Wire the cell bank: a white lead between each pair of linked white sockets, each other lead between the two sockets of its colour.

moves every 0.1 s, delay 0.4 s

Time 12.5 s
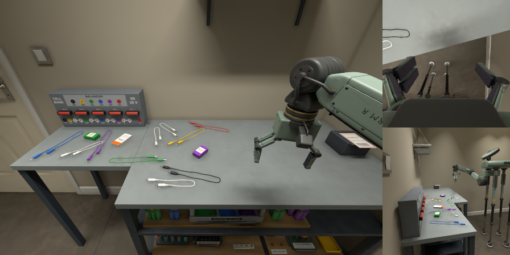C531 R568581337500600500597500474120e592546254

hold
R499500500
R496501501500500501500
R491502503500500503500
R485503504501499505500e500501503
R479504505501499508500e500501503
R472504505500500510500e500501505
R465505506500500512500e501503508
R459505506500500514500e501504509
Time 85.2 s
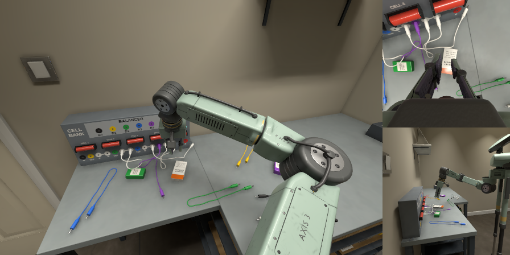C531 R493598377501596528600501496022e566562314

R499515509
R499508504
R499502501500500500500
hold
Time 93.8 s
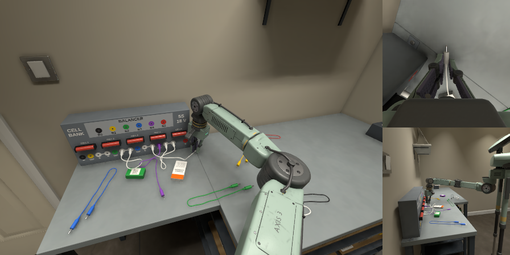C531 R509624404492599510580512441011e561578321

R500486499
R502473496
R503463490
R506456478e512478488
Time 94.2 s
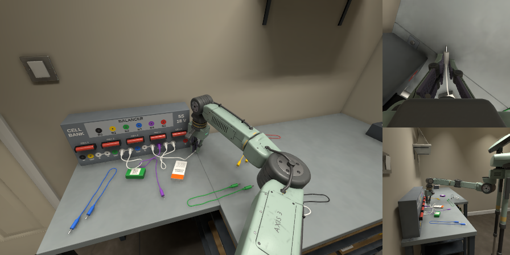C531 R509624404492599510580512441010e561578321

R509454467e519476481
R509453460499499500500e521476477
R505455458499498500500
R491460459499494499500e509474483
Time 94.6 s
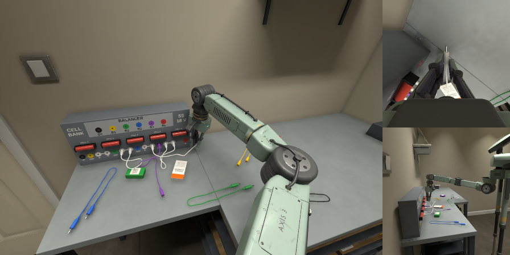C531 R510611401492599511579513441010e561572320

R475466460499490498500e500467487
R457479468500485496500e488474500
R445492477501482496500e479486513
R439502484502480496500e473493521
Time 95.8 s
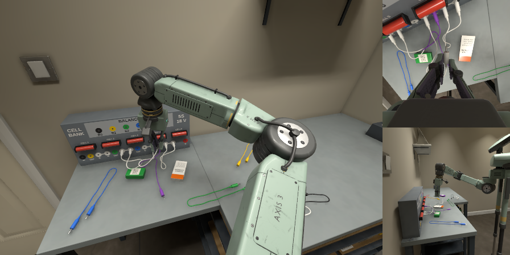C531 R470594369497599515600504496010e553553320

R489518515502494500500
R495510514
R497507512
R499504507
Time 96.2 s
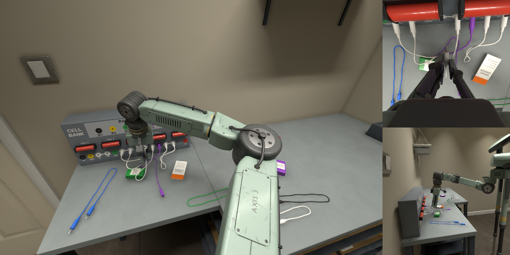C531 R456611374495598519597500524010e543562328

hold
hold
R498500510500499500500
R495500519500498500500
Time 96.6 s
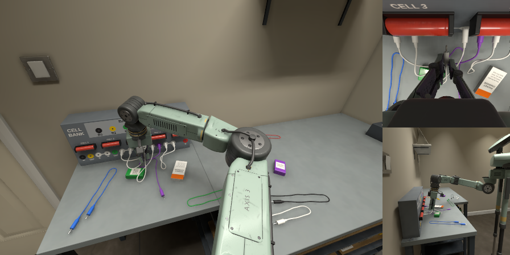C531 R454615380495598520596500527010e539566330

R494501520
R496500516
R498497510504500501500
R499496505508500502500e509494496
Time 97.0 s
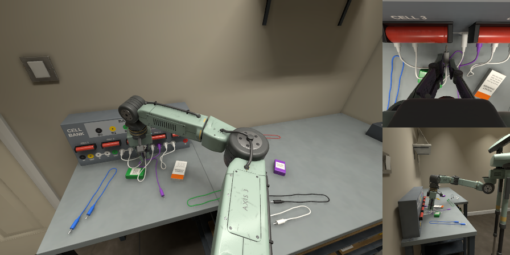C531 R453615384494598519596500528010e536567331

R500496503513500504500
R500496503516500505500
R500498504516500505500
R499501504514500504500
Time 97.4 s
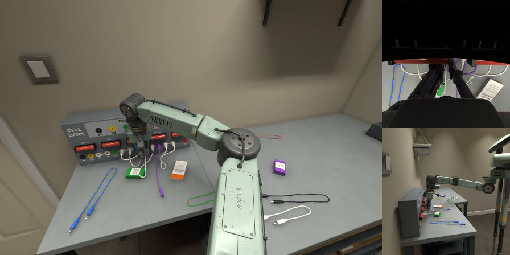C531 R452615388493597523596500529010e535566332

R498500506510500503500
R498500510
R497500511
R497500511503501501500
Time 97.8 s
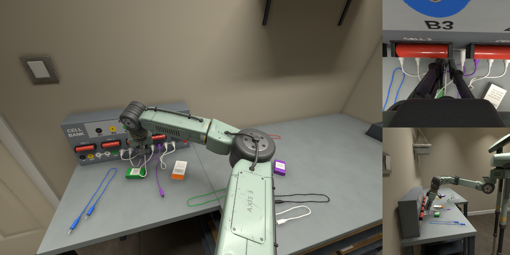C531 R452615388488589543596499529010e543567329

R498501508
R499501507
R500501504
R500501502
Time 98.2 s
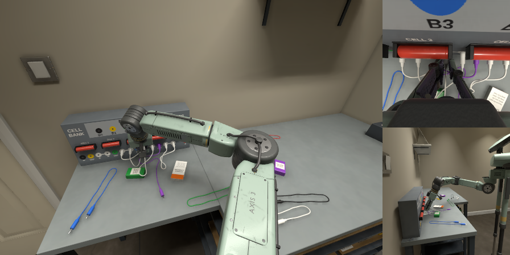C531 R451615390487588545596500529010e543567329

R500501501
R500501500
hold
hold
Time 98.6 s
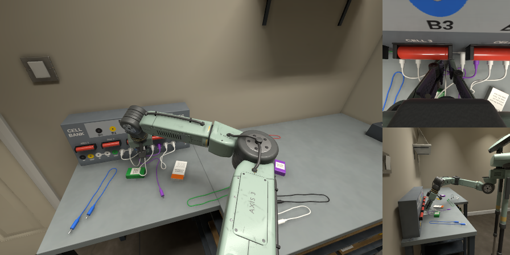C531 R451615390487588546596500529010e544567329

R500501500500500500510
hold
hold
hold
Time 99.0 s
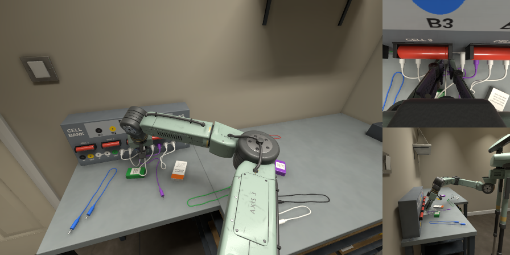C531 R451615390486587547596500529010e544567329

R501497498
R502492494e504493497
R504484486499497500500e508489494
R506476476498491500500e516489490
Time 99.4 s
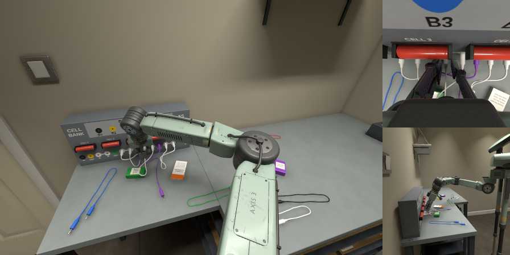C531 R451615390486587547596500528021e544567329

R508474469497481499500e523494487
R510476463496468497500e528501485
R508480460495459496500e525507487
R504482459495456496500e516509492
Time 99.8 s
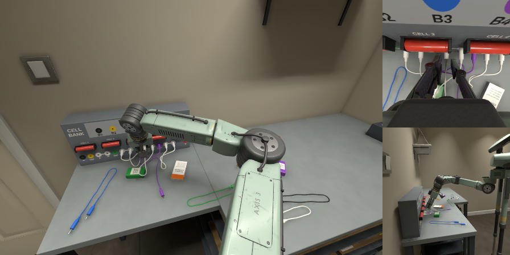C531 R453610385485588546595500532021e546565327

R495485460495454495500e502509501
R485490464496454494500e485508511
R473494466497454493500e471504518
R464498469498456493500e459502522
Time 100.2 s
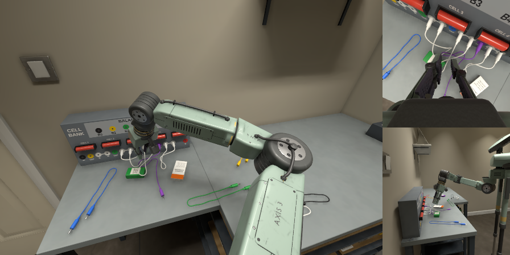C531 R456599367469591527563499577021e558565321

R460500472499458493500e452500522
R458501472501457493500e447498520
R461501472502457494500e449496515
R463503471503457495500e449498512
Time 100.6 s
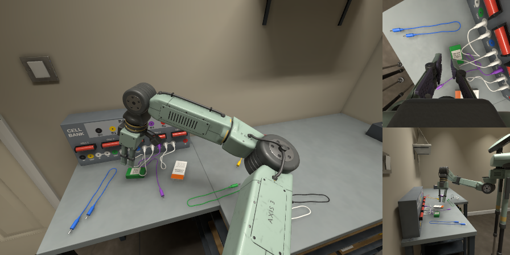C531 R448596354468595504510499599021e552567325

R466508469504456495500e450501509
R471512468505457495500e457500505
R475514467505458496518e463497502
R477516467505459498500e467499501
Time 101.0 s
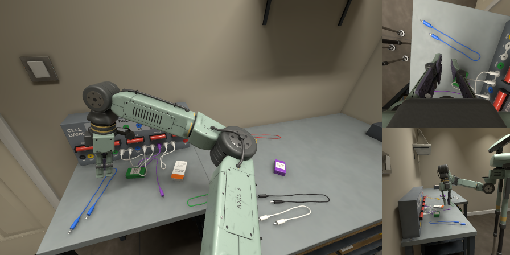C531 R431597342480597488449500586021e531566333

R482517472505466499500e474502500
R487517479504474499500
R493516487502484500500
R497515495
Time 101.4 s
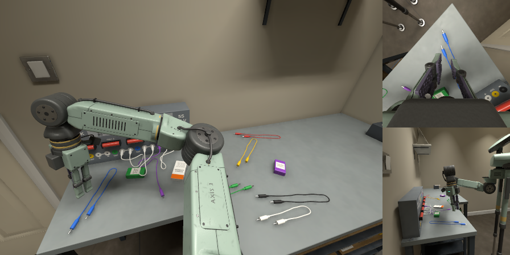C531 R418603327496599488405500532026e508566335

R499511499
R500505500500500500500
hold
hold
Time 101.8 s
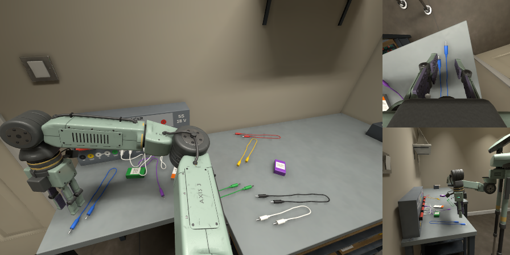C531 R415609320500600491400500506039e503568335

hold
R500503497501500500484
R500507492502499500500
R500514487503499500500
R499519485504499500500
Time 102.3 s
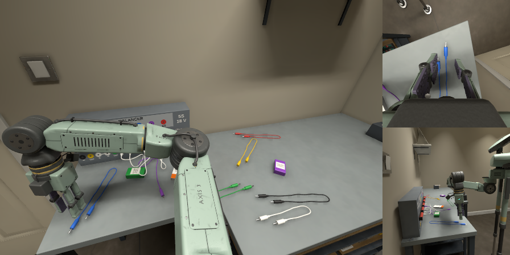C531 R415611320500600491400500506039e503570335

R499520489e500505501
R500519494e501506501
R500516499e502507501
R500513501e502507501
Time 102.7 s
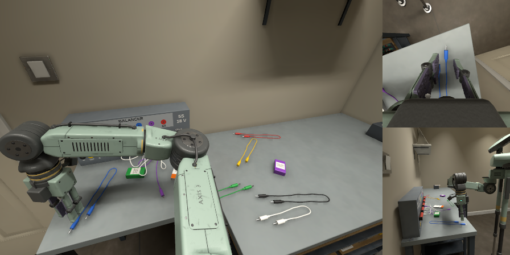C531 R415614317500600494400500505028e502570336

R501507505
R501503510
R501501513
R501501512
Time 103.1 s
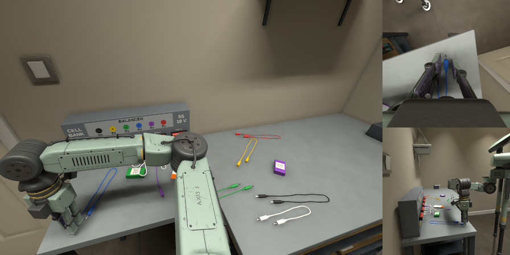C531 R414623314500600496400500505023e502574336

R500501507
R500501503
hold
R500501501501500500478
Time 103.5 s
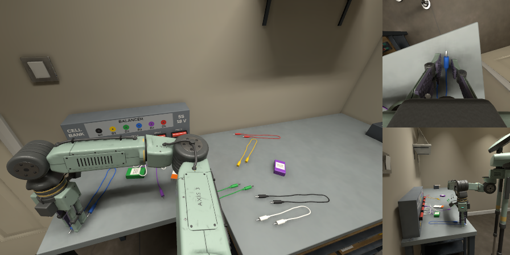C531 R415625318500600496400500504023e503575336

hold
hold
R500500500
hold
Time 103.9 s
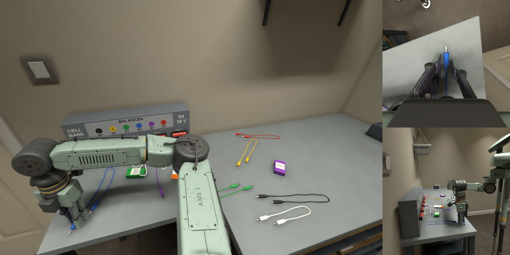C531 R415625319500600496400500505022e503575336

hold
hold
hold
hold
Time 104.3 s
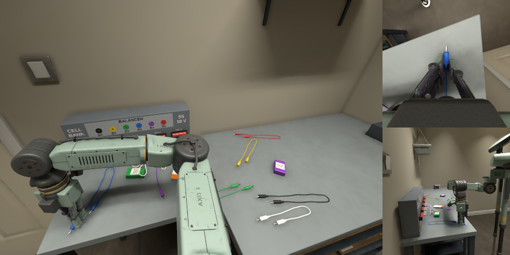C531 R415625319500600497400500505011e503575336

hold
R500494500
R500486500
R500474501500503500500e499484498
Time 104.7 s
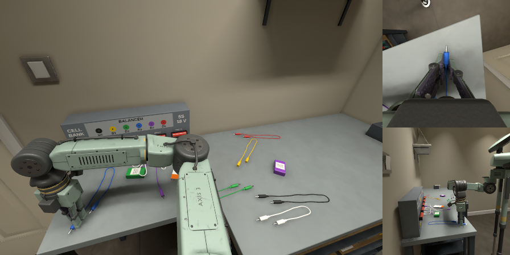C531 R415625319500600497400500505010e504575336

R500463502499508500500e499479497
R501454504498519500500e501475496
R502450506498529500500e502470494
R502447507498535501500
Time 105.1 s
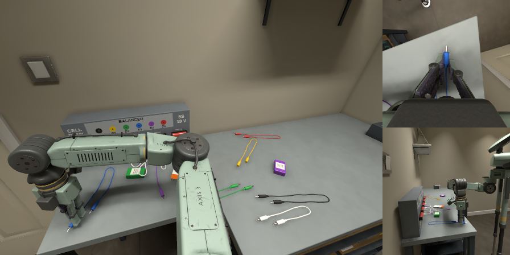C531 R415619320500600497400500506010e503572336

R503446508498538501500
R505449511498538501500e507468490
R507454516498538501500e510469489
R513465524499539502500e518477491
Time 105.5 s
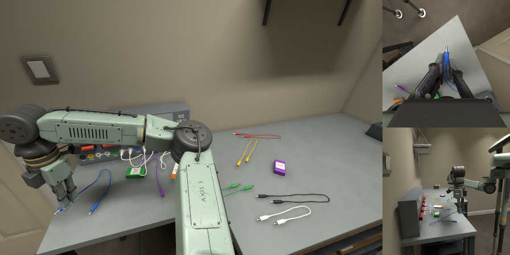C531 R416597322497600495410500543010e504559333

R520477534499541502500e525484493
R526489541499539502500e530491495
R528497544499537502500e530495495
R530502545500538502500e531496494
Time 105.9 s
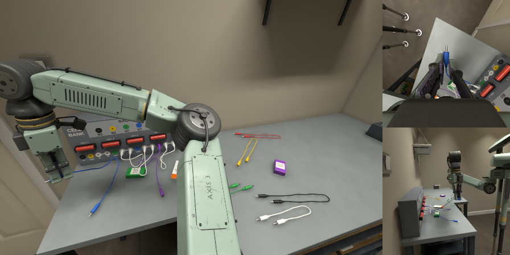C531 R419578329492600495447500585010e509547330

R530506544501538502500e528498494
R526516539501538502500e525506498
R523526534501539502500e522517503
R519538528502539502500
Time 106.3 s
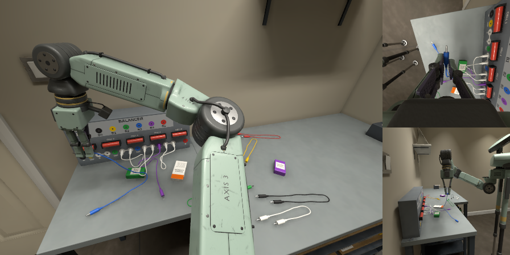C531 R430575347487599500502501600010e521544327

R516545522502538502500
R514548519502537502500
R514548518502536502500e512510500
R512544517502532501500e507507500
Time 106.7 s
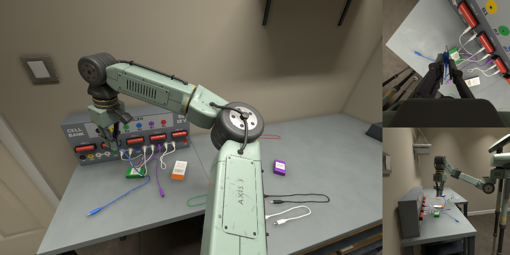C531 R440586362486599509556500583010e531550328

R510536515502526501500e502507502
R505527515501518501500e499508503
R501517515500509500500
R498510513500504500500
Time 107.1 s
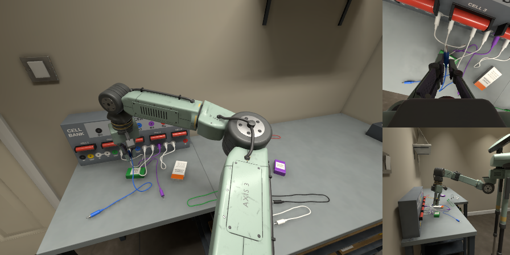C531 R446604369491598517587500549010e535554328

R497506511
R498503507
hold
R500500500
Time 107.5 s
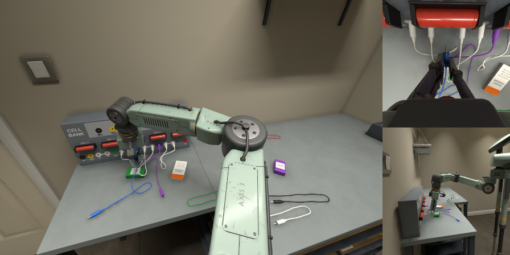C531 R447615376494598520596500527010e534557330

hold
R500500501500499500500
R498500509500498500500
R496500518500497500500
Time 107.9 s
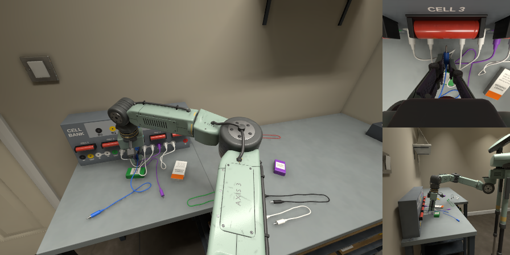C531 R446616378494598520596500527010e533558330

R495500519
R496500516501499500500
R497498509504500501500
R498496505508500502500e506494497
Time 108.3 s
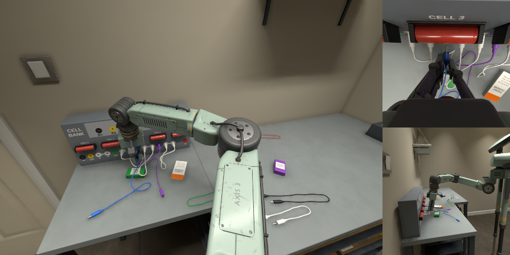C531 R446616381494598520596500529010e533559331

R499495504512500504500e514491494
R500496504515500505500
R500498503516500505500
R500499503515500505500
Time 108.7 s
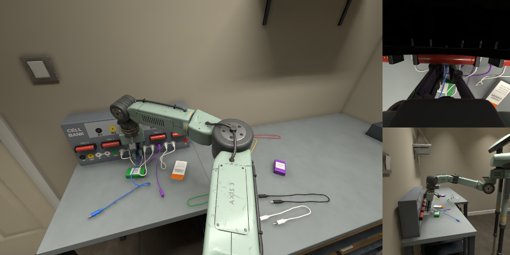C531 R444616386493597524595500530010e530560331

R499498506510500503500
R498498510505500502500
R497498511
R497499511
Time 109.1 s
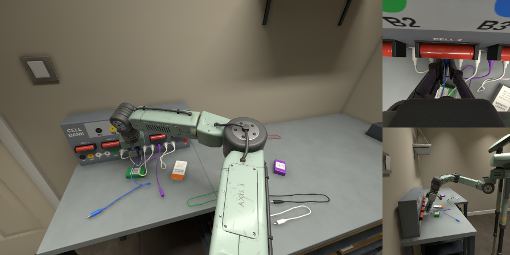C531 R444616386487591540595500530010e536558329

hold
R499500507
R500500504
R500499502
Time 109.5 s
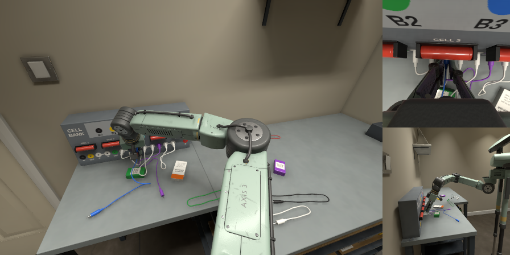C531 R444615388486588544595500531010e537558329

R500499501
R500499500
hold
hold
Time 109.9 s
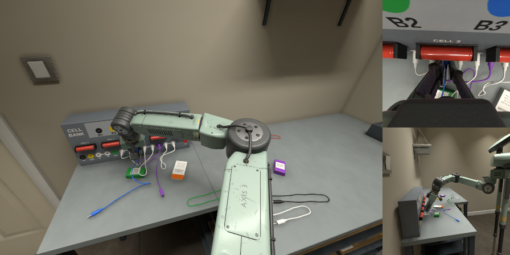C531 R444615388485588545595500531010e538559329

hold
hold
hold
hold
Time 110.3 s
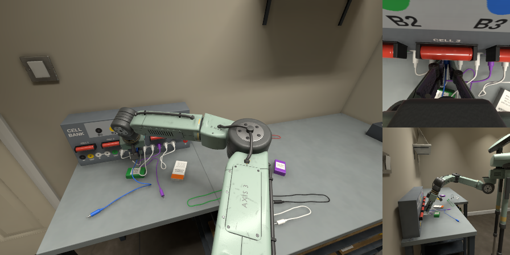C531 R444615388485588546595500531010e538559329

hold
hold
hold
hold
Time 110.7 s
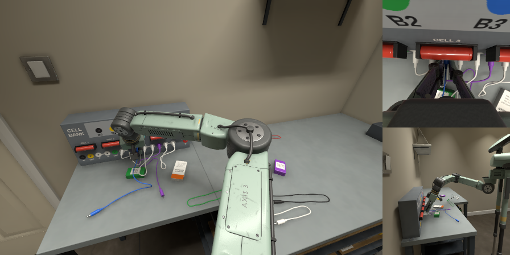C531 R444615388485588546595500531010e538559329

hold
hold
hold
hold
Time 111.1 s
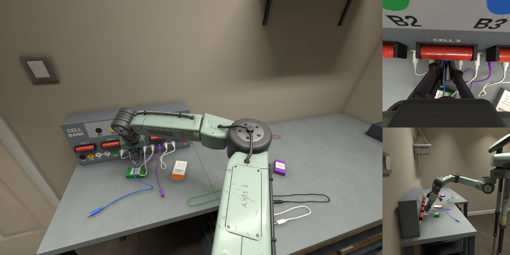C531 R444615388485588546595500531010e538559329

hold
hold
hold
hold
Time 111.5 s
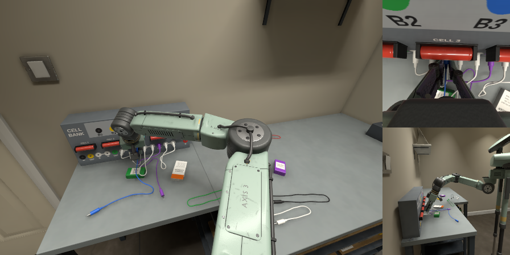C531 R444615388485588546595500531010e538559329

hold
hold
hold
hold
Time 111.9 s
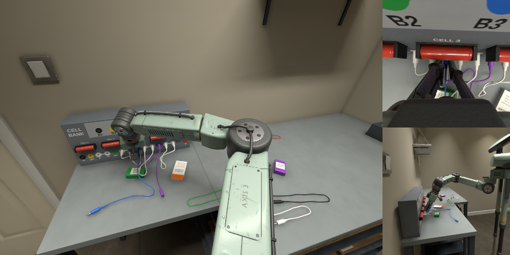C531 R444615388485588546595500531010e538559329

hold
hold
hold
hold
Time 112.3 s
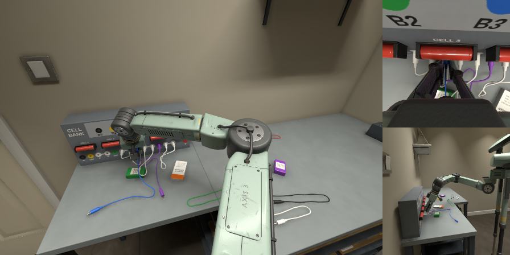C531 R444615388485588546595500531010e538559329

hold
hold
hold
hold
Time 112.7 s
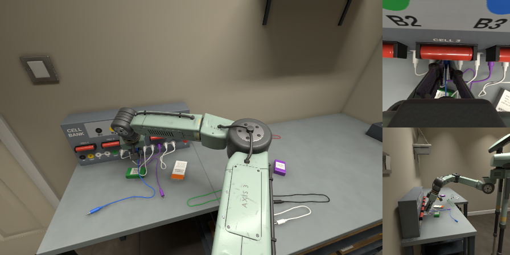C531 R444615388485588546595500531010e538559329

hold
R500499500501500500510
hold
hold
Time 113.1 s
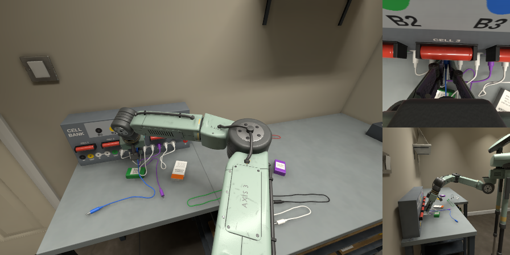C531 R444615388485588546595500531010e538559329

hold
R501499499
R502494495
R502487488e503488495
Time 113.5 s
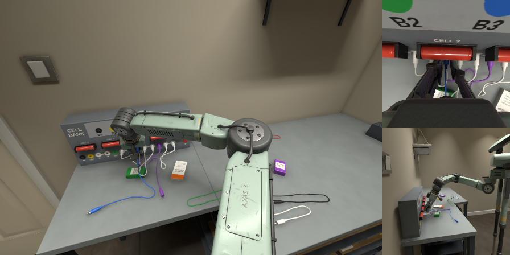C531 R444615388485587546595500531020e538558329

R501477478e506486493
R497468468500499500500e506495496
R490466458499497499500
R484469452497490499500e497502502
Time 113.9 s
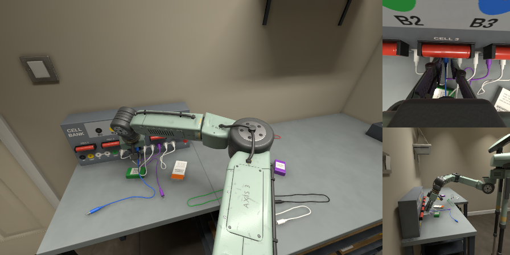C531 R444613386485587546595500531020e539558328

R482479451494476497500e500514505
R483491455492464495500e501519506
R484499460492457494500e498518506
R485502462493454492500e493515507
